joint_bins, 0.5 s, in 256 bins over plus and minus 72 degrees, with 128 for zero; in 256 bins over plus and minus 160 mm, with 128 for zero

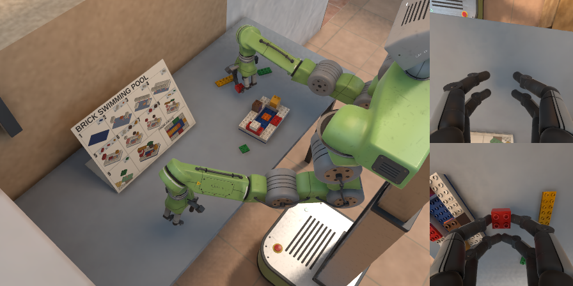R joints -7 11 70 23 48 -131 76, 588 -131 83, 0 0 -100, 94 -35 0, 26, tips 19 -21 146, 18 21 147, -18 6 142, -18 -6 142. L joints 38 -22 89 40 52 -138 -71, 406 447 69, 0 0 -100, -8 100 0, 39, tips 19 27 147, 18 -28 146, -18 -27 146, -18 27 146. Torso joints 623. Base. Camera -11 787 1249, 36 -44 -82, -77 -64 0

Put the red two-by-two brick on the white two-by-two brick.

129 128 127 128 128 129 126 23 128 128 128 128 128 128 128 128 128 128 128 128 126 127 129 129 128 128 130 79 128 128 128 128 128 128 128 128 128 128 128 128 128 134 107 128
